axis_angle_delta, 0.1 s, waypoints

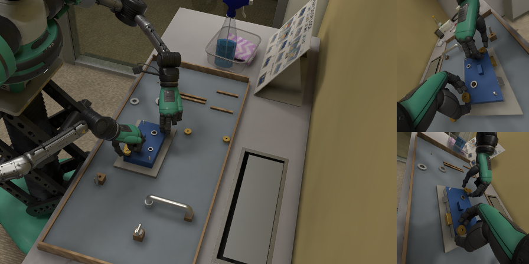R 390 -77 817, 0 0 -100, 63 77 0, 31, tips 15 23 124, 24 69 126, 6 70 126, -10 41 63, -22 39 57. L 465 65 820, 1 0 -100, -37 93 0, 30, tips 15 -24 125, 24 -69 125, 6 -69 125, -10 -41 63, -21 -39 57. Base. Camera 766 -883 1838, -13 68 -72, 96 27 8

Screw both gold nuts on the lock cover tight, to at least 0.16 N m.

right position: 0.0 -0.4 0.3; rotation: -0.01 0.00 1.00 32.2; thumb: 0.0 0.0 0.0; index: 0.0 0.0 -0.1; middle: 0.0 0.0 0.0; ring: 0.0 0.0 0.2; little: 0.0 0.0 0.2
left position: -0.3 0.2 0.0; gripper: 3.0; thumb: 0.0 0.0 0.0; index: 0.1 0.0 0.0; middle: 0.0 0.0 0.0; ring: 0.0 0.0 0.3; little: 0.0 0.0 0.2
base: 0.0 0.0 0.0
